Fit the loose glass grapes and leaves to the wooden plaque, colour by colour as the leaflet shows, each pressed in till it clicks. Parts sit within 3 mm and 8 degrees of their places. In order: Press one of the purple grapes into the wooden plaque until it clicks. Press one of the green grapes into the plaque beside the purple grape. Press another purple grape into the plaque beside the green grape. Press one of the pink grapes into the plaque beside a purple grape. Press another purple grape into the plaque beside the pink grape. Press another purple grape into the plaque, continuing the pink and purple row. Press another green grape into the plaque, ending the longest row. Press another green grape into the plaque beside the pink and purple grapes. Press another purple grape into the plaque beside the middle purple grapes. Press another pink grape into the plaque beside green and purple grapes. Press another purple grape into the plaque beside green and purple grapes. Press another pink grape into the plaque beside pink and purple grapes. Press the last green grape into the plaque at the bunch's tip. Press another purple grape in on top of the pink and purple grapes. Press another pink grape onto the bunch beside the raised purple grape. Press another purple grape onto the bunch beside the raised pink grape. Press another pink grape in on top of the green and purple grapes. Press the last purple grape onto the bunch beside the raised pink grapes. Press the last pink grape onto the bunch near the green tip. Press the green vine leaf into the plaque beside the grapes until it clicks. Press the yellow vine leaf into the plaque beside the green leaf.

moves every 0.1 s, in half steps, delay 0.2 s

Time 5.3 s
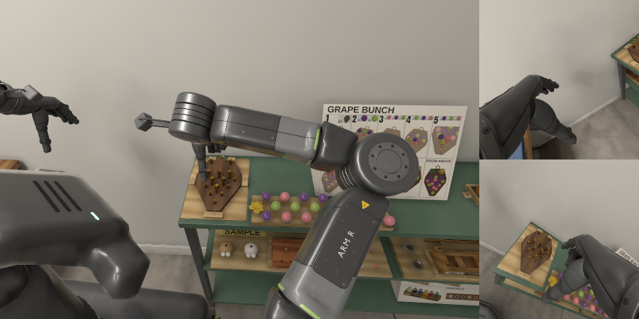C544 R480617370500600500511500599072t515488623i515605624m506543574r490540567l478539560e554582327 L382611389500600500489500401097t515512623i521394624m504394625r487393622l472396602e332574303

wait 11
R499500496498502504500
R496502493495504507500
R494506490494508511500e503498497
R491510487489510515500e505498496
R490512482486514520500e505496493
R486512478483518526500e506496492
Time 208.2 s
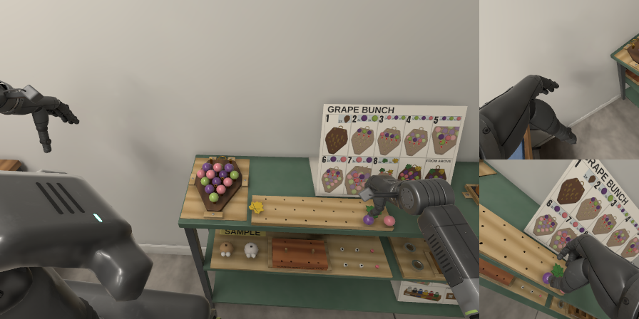C544 R591658363500600507505493600023t515520625i515573625m506543574r490540566l478539560e590618259 L383610389500600500489500401097t515512623i521394624m504394625r487393622l472396602e332573303

Re499504498
hold
hold
hold
hold
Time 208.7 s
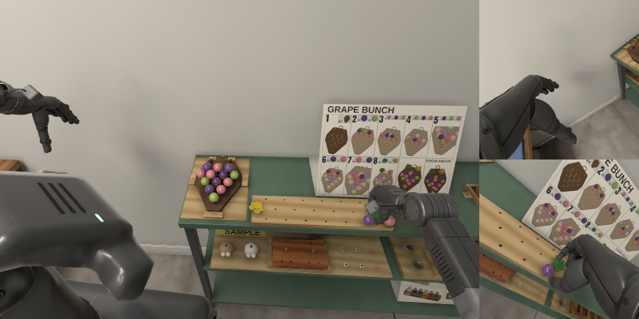C544 R594665362500600508505492600023t515520625i515573625m506543574r490540566l478539560e590620257 L383610389500600500489500401097t515512623i521394624m504394625r487393622l472396602e332574303

hold
R497500503
R495500504
hold
R497498500
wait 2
R497514500
R497530500
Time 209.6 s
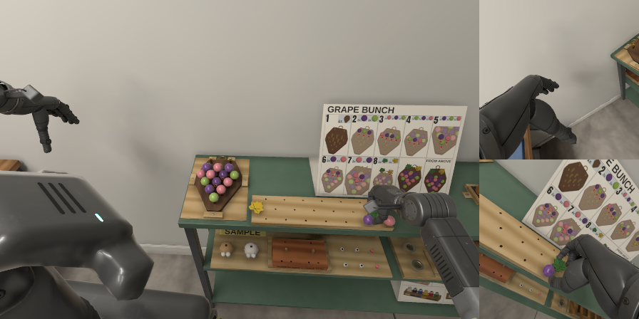C544 R593665363500600508505492600023t515520625i515573625m506543574r490540566l478539560e590620257 L383610389500600500489500401097t515512623i521394624m504394625r487393622l472396602e332574303

R499538498
R500532500t500503500i500497500
R500520500t500509500i500492500
R498510501t500504500i500495500
Rt500506499i500494499m500500498r500500498l501500498
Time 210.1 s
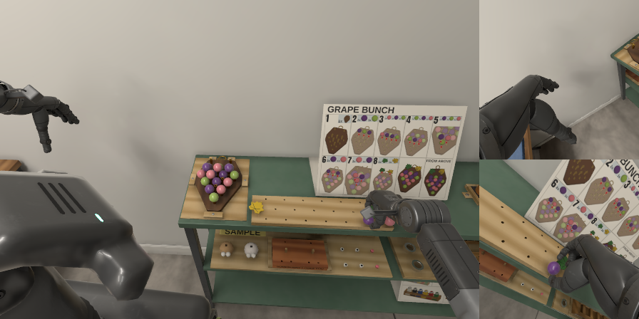C544 R593671362500600508505492600022t515521625i515573625m506543574r490540566l478539560e590620257 L383610389500600500489500401097t515512623i521394624m504394625r487393622l472396602e332574303

Rt500506499i500495499m500500497r500500497
Ri501494499m500500497r500500497l501500497
Rt501506499m500500497r500500497
Rm500500497r500500497l500500498
R500492500m500500497r500500497l500500498
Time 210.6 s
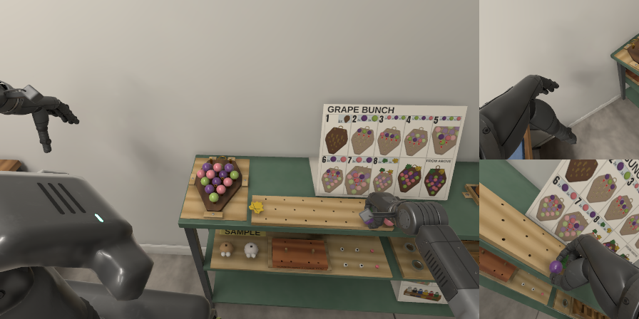C544 R593673363500600508505492600014t515527625i515568625m506544571r490540564l479539557e590620257 L383610389500600500489500401097t515512623i521394624m504394625r487393622l472396602e332574303

R500482500m500500497r500501498l500501498
R498472501
R494466502
R484458509r500501499l500501499
R470448521
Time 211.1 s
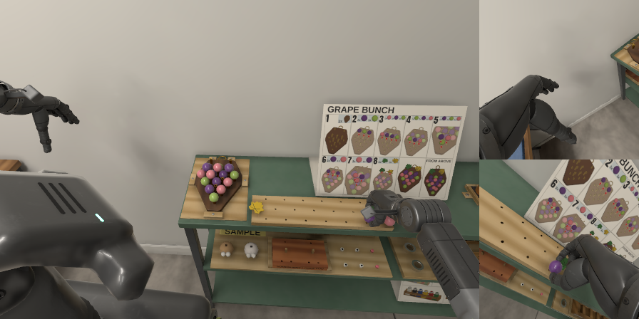C544 R594669363500600508505492600014t515527625i516568626m506544567r490540560l479540554e590620257 L383610389500600500489500401097t515512623i521394624m504394625r487393622l472396602e332574303

R445446532
R419450538
R397460539
R385472536
R381480534e499468559
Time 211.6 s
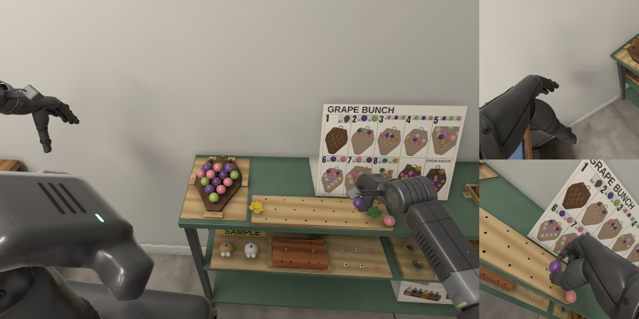C544 R582658369500600508505492600014t515527625i516568626m506544567r490541559l478541554e591617262 L383610389500600500489500401097t515512623i521394624m504394625r487393622l472396602e332574303

R380486533e494462566
R382486531e489458573
R379486531501500502500e484456580
R382484531e477456586
R382484531e469452590
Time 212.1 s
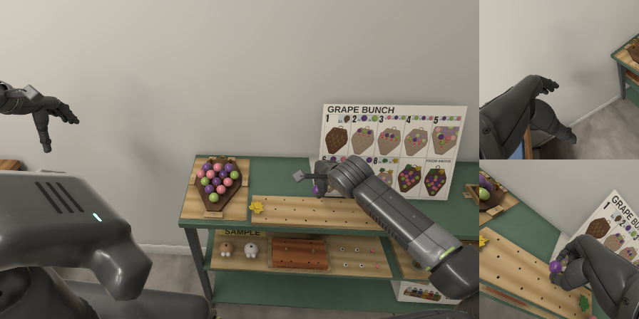C544 R553654377501600508505492600014t515527625i516568626m506544567r490541559l478541554e590609278 L383610389500600500489500401097t515512623i521394624m504394625r487393622l472396602e332573303

R384486531
R381488534
R381488537
R384490537500502500500e432464601
R387490540e422462597
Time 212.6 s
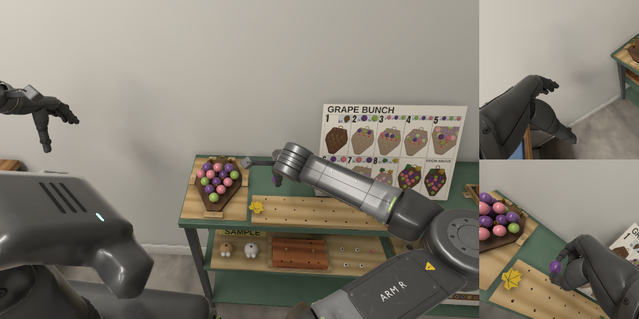C544 R524651385500600509505491599014t515527625i516568626m506544567r490541559l478541554e582598300 L383610389500600500489500401097t515512623i521394624m504394625r487393622l472396602e332574303

R385490541
R389496543
R392498543
R408504540e420494564
R434512528e440498544
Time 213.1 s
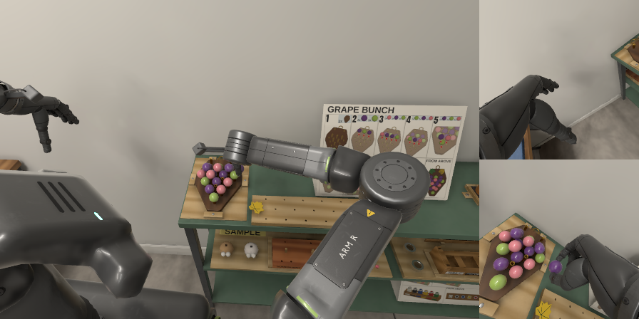C544 R496650396501600508506492599014t515527625i516568626m506544567r490541559l478541554e563591323 L382611389500600500489500401097t515512623i521394624m504394625r487393622l472396602e332574303

R465512514
R487508503
hold
hold
hold
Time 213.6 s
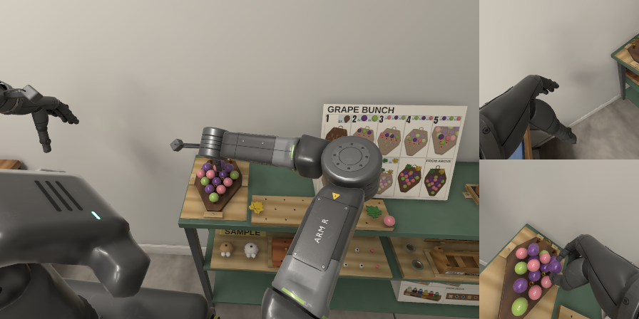C544 R484652401501600508506492599014t515527625i516568626m506544567r490541559l478541554e550590334 L382611389500600500489500401097t515512623i521394624m504394625r487393622l472396602e332574303

hold
hold
R503496497
R505496496
R505496496
hold
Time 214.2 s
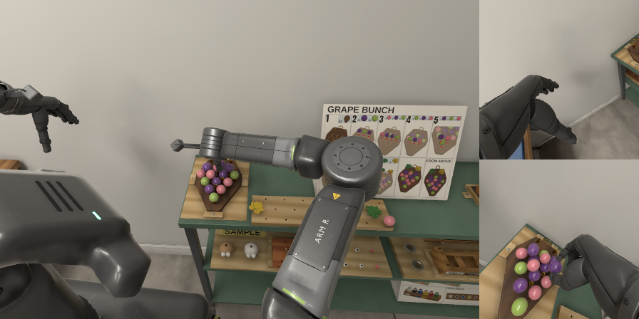C544 R484652401501600509506491599014t515527625i516568626m506544567r490541559l478541554e550591334 L382611389500600500489500401097t515512623i521394624m504394625r487393622l472396602e332574303

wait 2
R503518497
R503538497
R505546496
R503534497
R502524496
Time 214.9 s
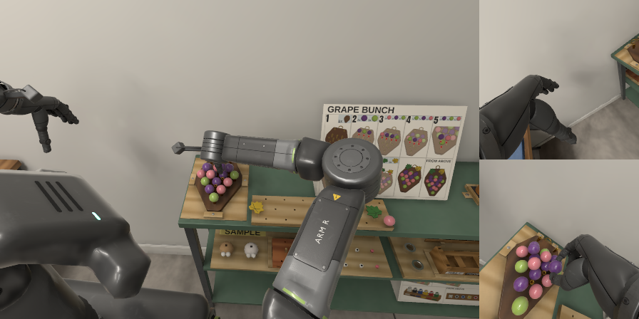C544 R484656401501600509506491599014t515527625i516568626m506544567r490541559l478541554e551592334 L382611389500600500489500401097t515512623i521394624m504394625r487393622l472396602e332574303

R500518497
R500510497
hold
hold
hold
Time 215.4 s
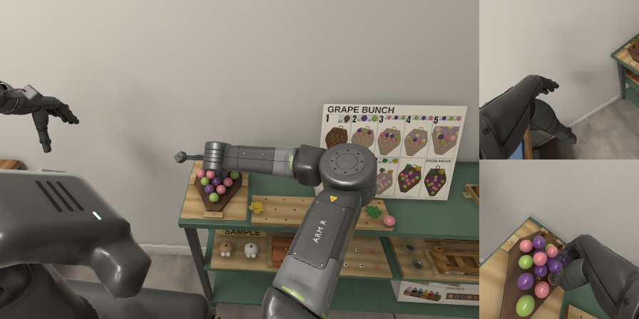C544 R484662401501600509506491599014t515527625i516568626m506544567r490541559l478541554e551596335 L382610389500600500489500401097t515512623i521394624m504394625r487393622l472396602e332574303

R503506497t502515496i502485496
R502514499t503529489i504472489e497502503
R502522499t505540481i507462480m500501499r500501499l500500499
R503526497i507462481m500501498r500501498l500500498
R503528497m500501498
Rm500501498r499501498
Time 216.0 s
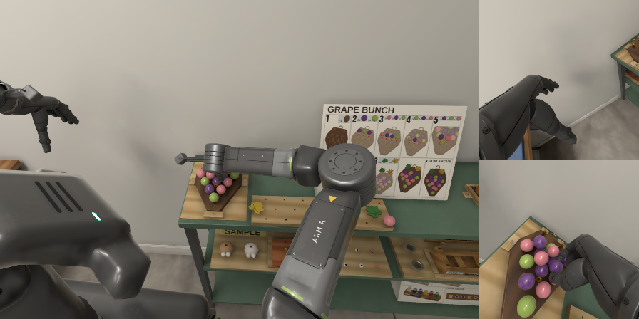C544 R484663401500600509506491599012t515528624i515566625m506544566r490542559l478541553e550596335 L382610389500600500489500401097t515512623i521394624m504394625r487393622l472396602e332573303

Rl500501499
hold
hold
R504510499t502520493i504479493
R504500499t501500500i500499500l500499500
R503496500t500499500i500501500
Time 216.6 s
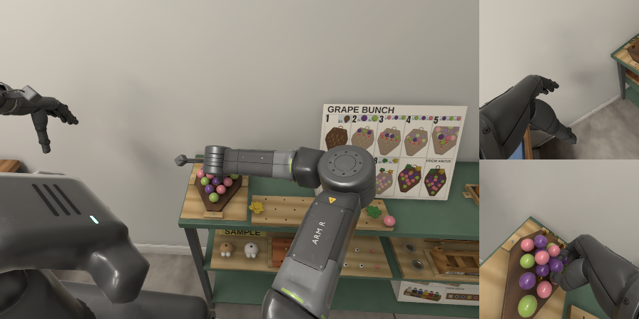C544 R484664401500599510506490599012t515529623i515567625m506545564r490543557l478542551e550597336 L382610389500600500489500401097t515512623i521394624m504394625r487393622l472396602e332574303

R503490500t499499500i499501500
R506470498t500499500i500502500
R513450494t500499500i500503500
R543444479t500494500i500505500m500499504r500498503l501499502e538472464
R574456463t500495500i500503500m500500506r500499503l501498505e563478445
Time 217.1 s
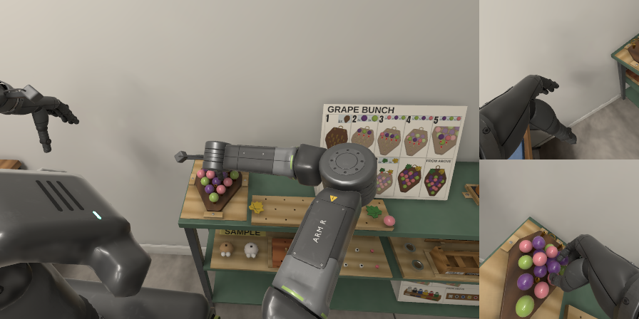C544 R485661401501600509506491599016t515526624i515569625m506545564r490543557l478541551e551596335 L382611389500600500489500401097t515512623i521394624m504394625r487393622l472396602e332574303

R603476453i500501500m500500506r501497504l501498505e585492427
R611490451m500500505r500499505l500500502e588506418
R613500453m500499504r500499505l501500502e584516414
R612500456m500500502r500501503e577522409
R614502457m500500502r500500502e572526403
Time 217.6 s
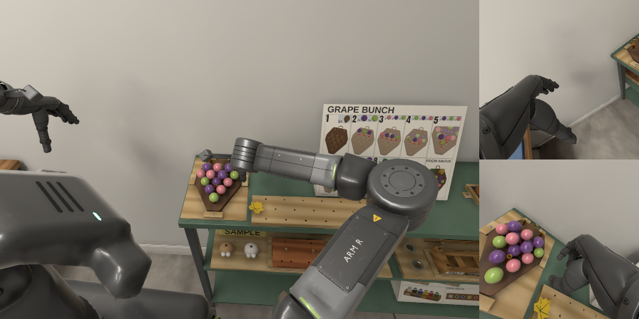C544 R505654392500600509506491599022t515521624i515573625m506545571r490540562l478539556e566593321 L382610389500600500489500401097t515512623i521394624m504394625r487393622l472396602e332574303

R613504460r500500502l500500502e564532402
R616504463e555538402
R616504466m500499501l500500502e547538401
R616506466e538542403
R617506467e529542406
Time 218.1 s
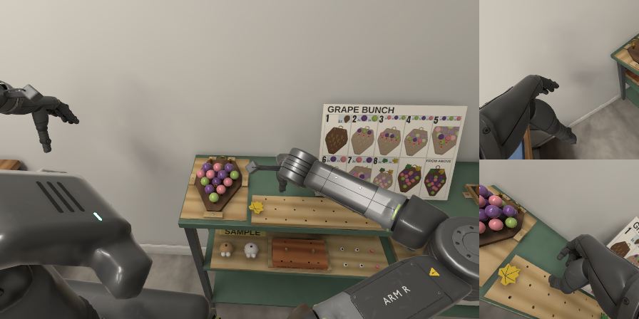C544 R533654383500600509506491599022t515521624i515573625m507544574r490540566l478539559e583600298 L382610389500600500489500401097t515512623i521394624m504394625r487393622l472396602e332574303

R617506467e522540409
R617506467
R613506468500498500500
R617506467
R616506469
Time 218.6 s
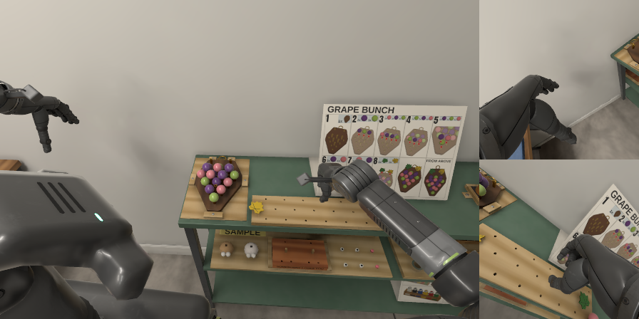C544 R561656375500600509506491599022t515521624i515573625m507543574r490540566l478539559e590609275 L383610389500600500489500401097t515512623i521394624m504394625r487393622l472396602e332574303

R617504467
R616506469
R613506468
R610514471
R603520472
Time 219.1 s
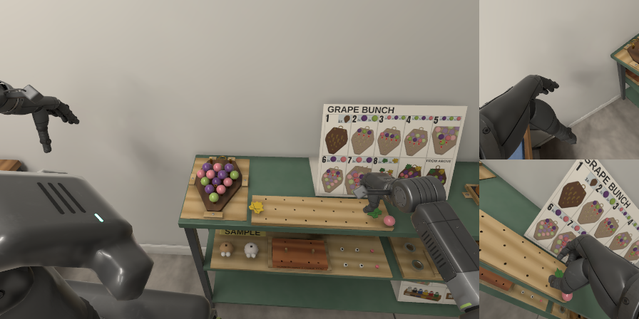C544 R590658367499600509505491599022t515521624i515573625m507543574r490540566l478539559e591617261 L383610389500600500489500401097t515512623i521394624m504394625r487393622l472396602e332574303

R575528480
R545530488
R517522496
R504508499500500497500
hold
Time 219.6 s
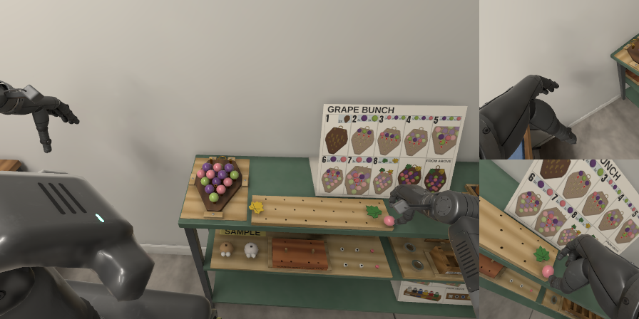C544 R609664362499600509505491599022t515521624i515573625m507543574r490540566l478539559e590619258 L383610389500600500489500401097t515512623i521394624m504394625r487393622l472396602e332574303

hold
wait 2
R496498501
R494498502
hold
hold
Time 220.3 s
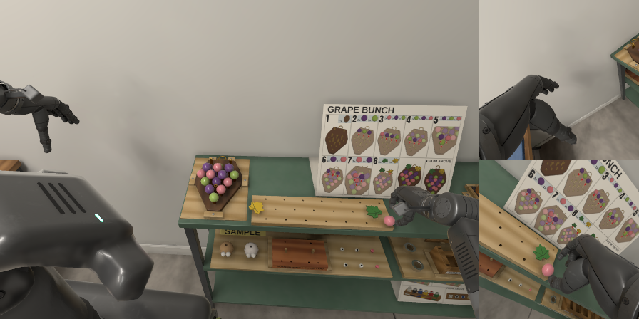C544 R609665362501600509505491599022t515521624i515573625m507543574r490540566l478539559e590619258 L383610389500600500489500401097t515512623i521394624m504394625r487393622l472396602e332574303

hold
R498514501
R498530501
R497538500
R497532500t500501500i500498500
R497520500t500507500i500492500
